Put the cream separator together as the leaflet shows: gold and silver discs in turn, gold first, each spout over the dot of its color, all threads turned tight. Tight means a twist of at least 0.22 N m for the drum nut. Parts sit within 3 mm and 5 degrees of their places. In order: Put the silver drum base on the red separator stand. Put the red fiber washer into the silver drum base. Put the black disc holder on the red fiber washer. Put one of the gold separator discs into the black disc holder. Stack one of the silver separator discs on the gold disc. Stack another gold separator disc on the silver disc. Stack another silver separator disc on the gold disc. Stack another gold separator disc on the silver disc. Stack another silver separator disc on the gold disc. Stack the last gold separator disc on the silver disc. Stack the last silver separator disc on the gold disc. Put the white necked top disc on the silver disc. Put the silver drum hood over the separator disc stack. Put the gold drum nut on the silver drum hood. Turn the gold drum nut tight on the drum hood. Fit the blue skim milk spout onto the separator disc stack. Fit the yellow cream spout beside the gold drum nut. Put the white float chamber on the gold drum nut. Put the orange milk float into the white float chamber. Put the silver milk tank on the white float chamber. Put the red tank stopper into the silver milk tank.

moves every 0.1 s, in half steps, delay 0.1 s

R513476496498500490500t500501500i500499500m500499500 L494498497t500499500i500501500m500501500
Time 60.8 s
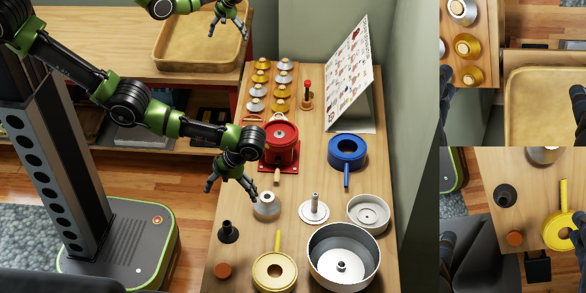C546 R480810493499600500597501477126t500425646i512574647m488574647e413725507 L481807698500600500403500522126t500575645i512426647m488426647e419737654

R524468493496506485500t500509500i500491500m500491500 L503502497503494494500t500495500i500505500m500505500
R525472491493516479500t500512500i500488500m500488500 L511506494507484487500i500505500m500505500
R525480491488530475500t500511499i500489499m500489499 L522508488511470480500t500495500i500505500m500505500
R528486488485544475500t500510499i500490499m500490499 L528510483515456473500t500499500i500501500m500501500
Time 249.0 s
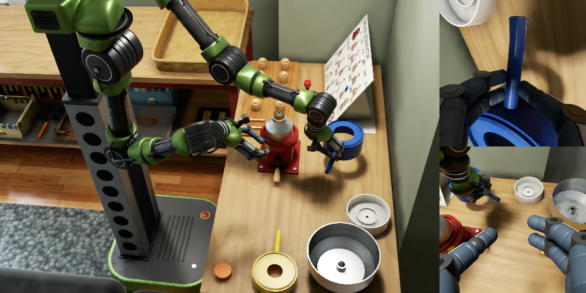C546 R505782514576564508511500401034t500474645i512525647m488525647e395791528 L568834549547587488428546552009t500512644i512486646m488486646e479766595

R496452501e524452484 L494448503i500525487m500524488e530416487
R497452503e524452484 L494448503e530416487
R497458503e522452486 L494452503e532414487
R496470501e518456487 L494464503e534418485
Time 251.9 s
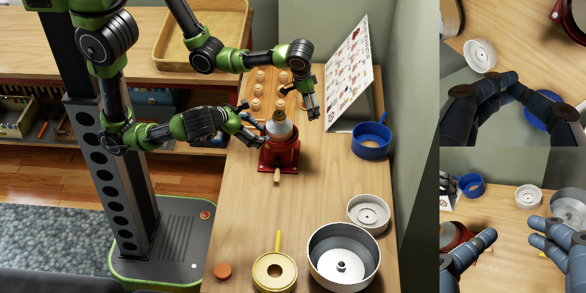C546 R506770514576564508511500401034t500474645i512525647m488525647e395776529 L551804566524587457487547588000t500502643i512497645m488497645e461768612

L517500508506518503500t500507501i500493501m500493501
L537500514513534504500t500515502i500486501m500486501
L553502520520550505500t500518501i500483500m500483500
L563502522524560504500i500487500m500487500
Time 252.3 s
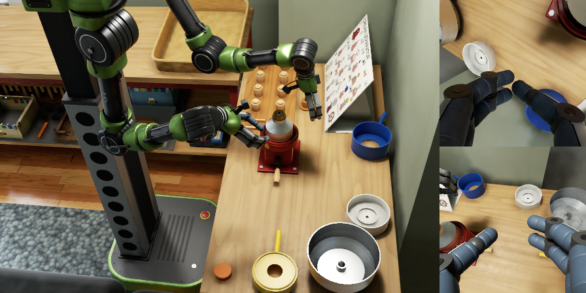C546 R506770514576564508511500401034t500474645i512525647m488525647e395776529 L554804567519589458494544590003t500511645i512491646m488490647e465766611

L563502522528566502500t500506500i500493500m500493500
L560502522528568500500
L557500522528570497500
L555500520528570494500
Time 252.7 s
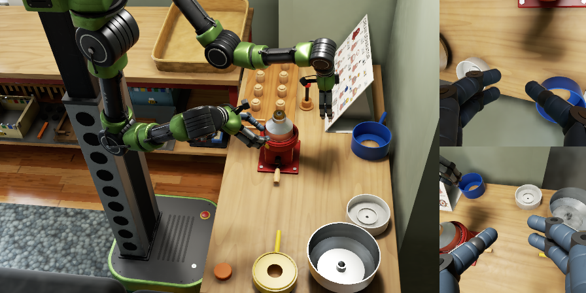C546 R506770514576564508510500401034t500474645i512525647m488525647e394776529 L565805570502595468528530591028t500523645i512478646m488478647e476759608

L554500519527570493500
L554502519525568488500
L553502520525568485500
L554502522524568484500
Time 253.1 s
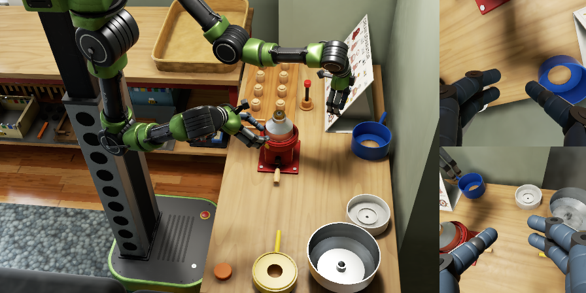C546 R506770514576564508511500401034t500474645i512525647m488525647e394776529 L575805574495599484564515575028t500523645i512478647m488478647e483753605

L556502523521568481500
L557502522520566480500
L551502522515558481500
L543502519511546483500
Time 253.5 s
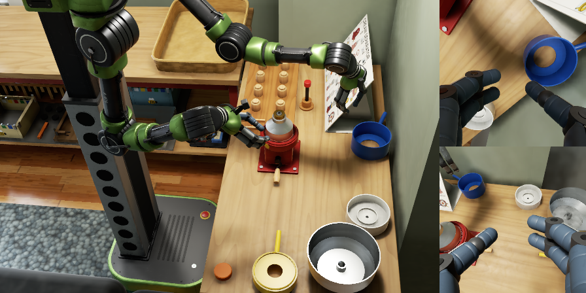C546 R506770514576564508511500401034t500474645i512525647m488525647e394776529 L585805578502600498589499545028t500523645i512478647m488478647e485752605

L526500514505528489500
hold
hold
hold
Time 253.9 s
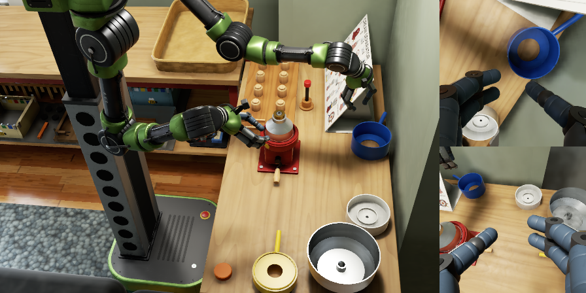C546 R506770514576564508511500401034t500474645i512525647m488525647e394776529 L591806580509600502596491525028t500523645i512478647m488478647e485752607

hold
R496506499 L496504501
R497518500e528520483 L496516501e531486491
R496534501e528538483 L496532501e531502491
R496550501e527554484 L494548503e531518491
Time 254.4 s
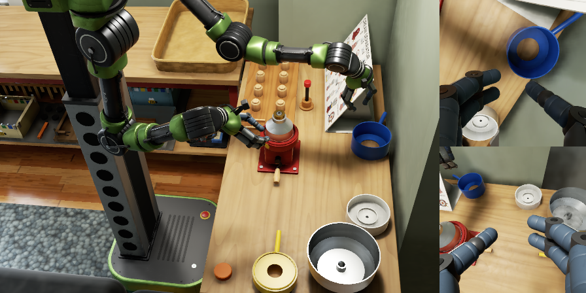C546 R506771514576564508511500401034t500474645i512525647m488525647e394776529 L592807580509600502596491525028t500523645i512478647m488478647e485752607

R497562500e522556486 L496560501e531522491
R497566500e522556486 L496562501e531522491
R497562500e524556484 L496558501e531522491
R496558501e524556484 L496554501e530522492
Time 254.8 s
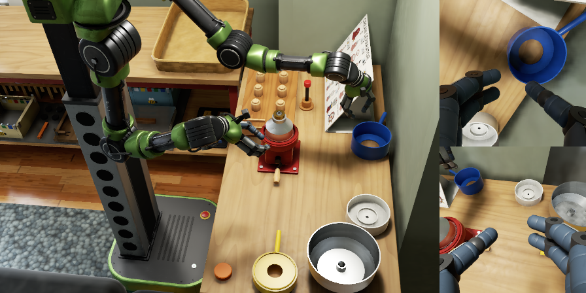C546 R506781514576564508510500401034t500474645i512525647m488525647e394785529 L591816580509600502596491525028t500523645i512478647m488478647e485761607

R496554501e527556484 L494552503e530522492
R496552501e527556484 L496550504e530522492
R497552500e528556483 L497548503e530522492
R497552500e527558484 L497550503e530522492
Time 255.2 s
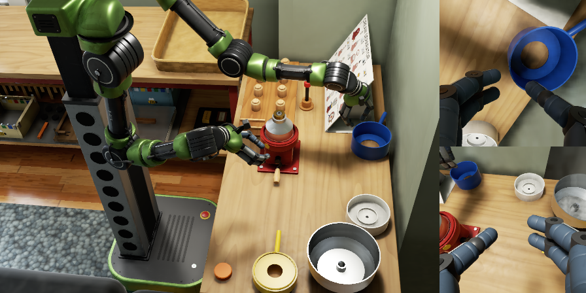C546 R505790514576564508510500401034t500474645i512525647m488525647e394794529 L591826580509600502596491525028t500523645i512478647m488478647e485770607

R497554500e527558484 L496552501e528524491
R497550500e528558483 L496548501e528526491
R497538500e532556481 L496536501e527522493
hold
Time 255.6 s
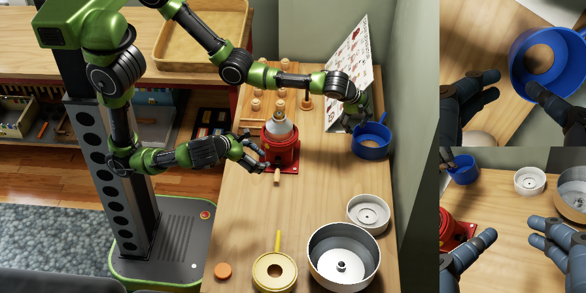C546 R506799514576564508510500401034t500474645i512525647m488525647e394803529 L592835580509600502596491525028t500523645i512478647m488478647e485779607

hold
hold
L494500503
hold
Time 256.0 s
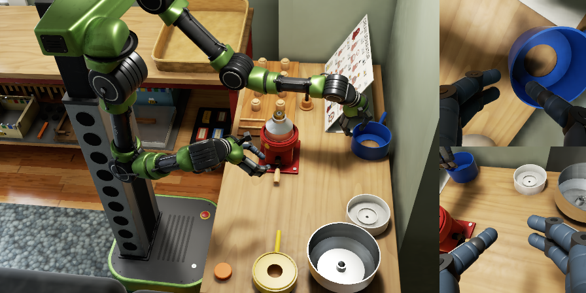C546 R506801514576564508511500401034t500474645i512525647m488525647e395807528 L592837580509600502596491525028t500523645i512478647m488478647e485783607

hold
hold
L497518503
L499534504t500496500i500504500m500504500
L497552503t500495500i500505500m500505500
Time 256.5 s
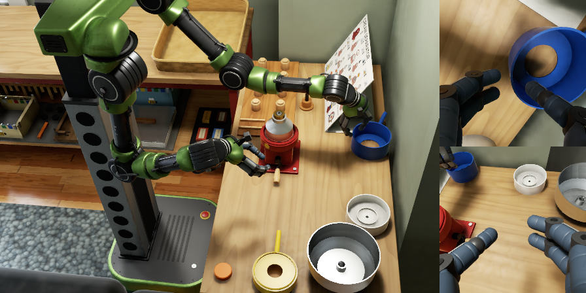C546 R506801514576564508511500401034t500474645i512525647m488525647e395807528 L592837580509600502596491525028t500523645i512478647m488478647e485783607

L496558504t500495500i500505500m500505500
L494560503t500496499i500503499m500503499
L493552504t500489496i500508497m500509497
L493534504t500496500i500504500m500505500
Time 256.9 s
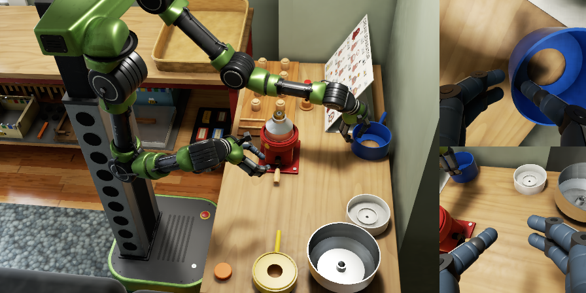C546 R506801514576564508511500401034t500474645i512525647m488525647e395807528 L592847580509600502596491525017t500518645i512483646m488483646e486782606

Lt500498501
Lt500500502i500501501m500502501
Lt500497501i500503501m500504501
Lt500496500i500504500m500504500
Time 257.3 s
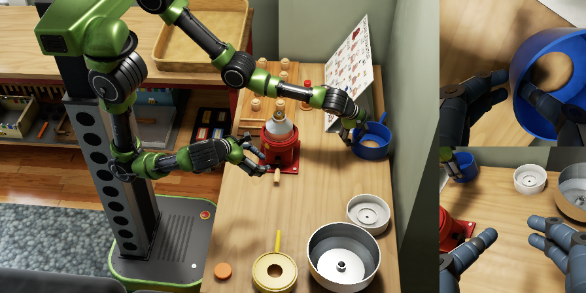C546 R506801514576564508511500401034t500474645i512525647m488525647e395807528 L592852580509600502596491525008t500513645i512487646m488488646e487781606

Lt500495500i500504500m500505500
Lt500495500i500505500m500505500
Lt500501500i500504500
Lt500498499i500501500m500502499
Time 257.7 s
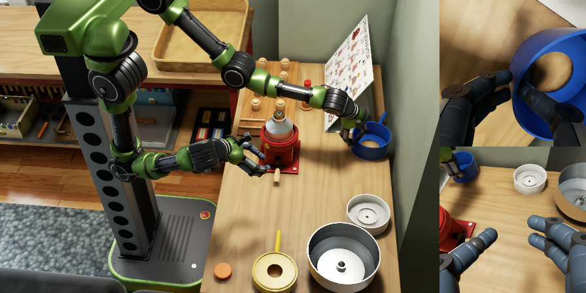C546 R506801514576564508511500401034t500474645i512525647m488525647e395807528 L592852580509600502596491525000t500508646i512492646m488493647e487781606

Lt500486493i500509496m500511495
Lt500475486i500517491m500518490
Lt500472482i500521488m500523487
L492492500501500499500
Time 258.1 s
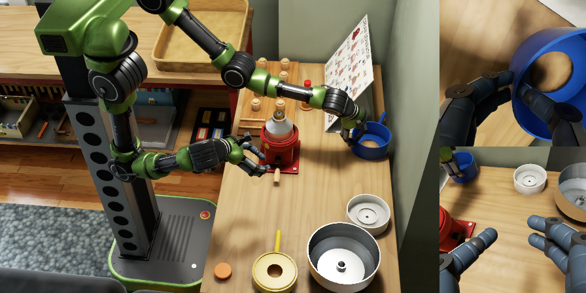C546 R506801514576564508511500401034t500474645i512525647m488525647e395807528 L592852580509600502596491525000t500506644i512495646m488494646e487781606

L489486497i500521488
L483482495501500496500t500478487i500517491m500519490
L482480493t500481490i500514493m500517492
L482478493
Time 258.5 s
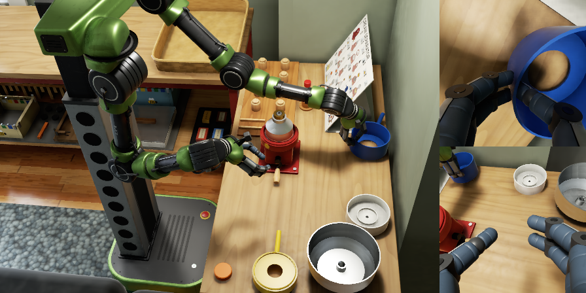C546 R506801514576564508511500401034t500474645i512525647m488525647e395807528 L591850579510599503596490524000t500506644i512494646m488495646e486782606

L482478493500500497500t500481489
L483480495t500479488i500516492m500517491
Lt500476485i500518490m500519489
L492494500501500499500t500474483i500520489m500522488
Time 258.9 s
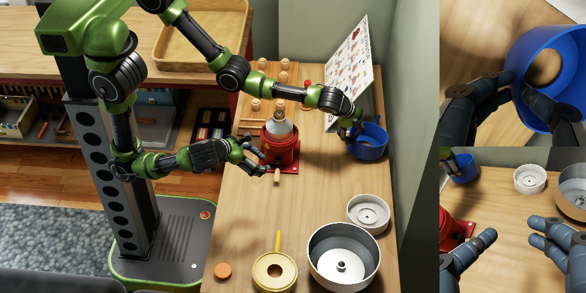C546 R506801514576564508511500401034t500474645i512525647m488525647e395807528 L588847578511599503596489524000t500506645i512494646m488495646e483785606

Lt500473482i500521488m500523487
hold
hold
Rt500496501i500504501m500504501
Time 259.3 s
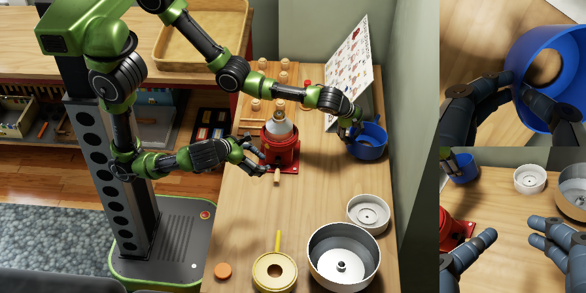C546 R506801514576564508511500401034t500474645i512525647m488525647e395807528 L588847578511599503596489524000t500506645i512495645m488495646e482785606

Rt500476503i500524503m500524503
Rt500453498i500543499m500546499
Rt500443490i500565485m500562487
Rt500450481i500549484m500552480 L497498503500500497500
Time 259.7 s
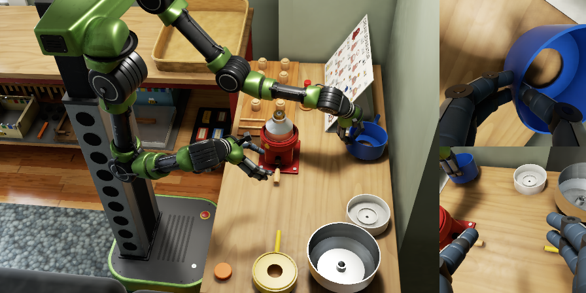C546 R506801514576564508511500401099t500440647i512556649m488558650e395807528 L588847578511599503596489524000t500506645i512495645m488495646e482785606

Rt500469483i500532483m500532482
Rt500483488i500516489m500516489
Rt500492494i500509493
hold
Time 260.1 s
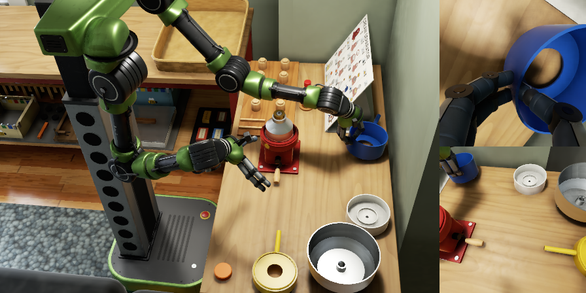C546 R506801514576564508511500401126t500399628i512600630m488601630e395807528 L588847578512599503596488524000t500506645i512495645m488495646e482785606

R496504496506500503500t500510506i500490505m500489506 L491492492500500500500
R494508486514502508500t500513509i500487508m500487508 L484482476500498503500
R494514475526504514500i500489507m500489506 L477470455500496506500
R495518468536506518500t500501500i500498501m500500499 L469460437499494507500
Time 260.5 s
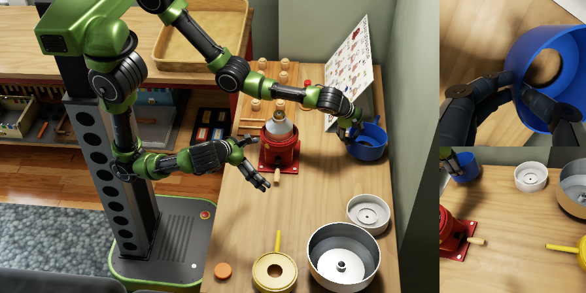C546 R505802513574566511510505401126t500407634i512592635m488592635e396807528 L587845575510599503596489525000t500506645i512495645m488495646e482785606

R497518463544506521500t500509505i500491505m500493504 L462454421499492510500
R495518462548506519500t500504503i500497502m500497502 L456452413497492511500
R494518463550506518500t500511506i500492504m500491505 L452450412496492513500
R492518465550508518500t500516507i500488505m500487506 L449452412495492514500
